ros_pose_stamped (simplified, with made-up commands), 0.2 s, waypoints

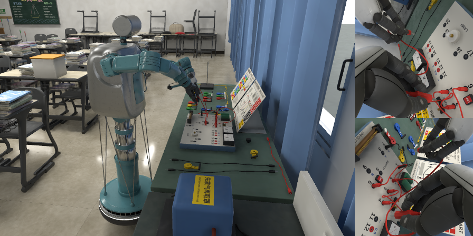R 498 -76 246, 43 -11 -89, 25 97 0, 5, tips 15 36 124, 24 55 125, 6 56 125. L 498 87 247, 43 11 -89, -26 97 0, 4, tips 15 -35 124, 24 -55 126, 6 -54 125. Base. Camera 585 -1562 759, -12 91 -39, 99 13 0
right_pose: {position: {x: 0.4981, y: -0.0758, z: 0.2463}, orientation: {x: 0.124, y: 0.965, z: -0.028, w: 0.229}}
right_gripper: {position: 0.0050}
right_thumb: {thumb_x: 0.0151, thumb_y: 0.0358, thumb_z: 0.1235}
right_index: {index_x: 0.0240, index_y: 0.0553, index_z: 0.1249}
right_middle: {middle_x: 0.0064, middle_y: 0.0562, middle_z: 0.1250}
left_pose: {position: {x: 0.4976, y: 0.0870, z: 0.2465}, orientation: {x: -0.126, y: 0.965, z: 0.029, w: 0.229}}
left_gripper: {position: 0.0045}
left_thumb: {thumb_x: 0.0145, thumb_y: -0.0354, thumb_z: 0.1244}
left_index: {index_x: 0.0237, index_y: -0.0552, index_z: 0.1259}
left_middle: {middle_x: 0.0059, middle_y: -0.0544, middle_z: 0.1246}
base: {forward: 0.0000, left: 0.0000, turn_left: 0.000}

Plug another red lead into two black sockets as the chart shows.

right_pose: {position: {x: 0.4983, y: -0.0761, z: 0.2474}, orientation: {x: 0.124, y: 0.965, z: -0.028, w: 0.229}}
right_gripper: {position: 0.0000}
right_thumb: {thumb_x: 0.0146, thumb_y: 0.0460, thumb_z: 0.1199}
right_index: {index_x: 0.0233, index_y: 0.0525, index_z: 0.1240}
right_middle: {middle_x: 0.0059, middle_y: 0.0496, middle_z: 0.1218}
left_pose: {position: {x: 0.4972, y: 0.0866, z: 0.2468}, orientation: {x: -0.126, y: 0.965, z: 0.027, w: 0.230}}
left_gripper: {position: 0.0000}
left_thumb: {thumb_x: 0.0167, thumb_y: -0.0461, thumb_z: 0.1213}
left_index: {index_x: 0.0227, index_y: -0.0478, index_z: 0.1231}
left_middle: {middle_x: 0.0065, middle_y: -0.0528, middle_z: 0.1240}
base: {forward: 0.0074, left: 0.0372, turn_left: 0.000}
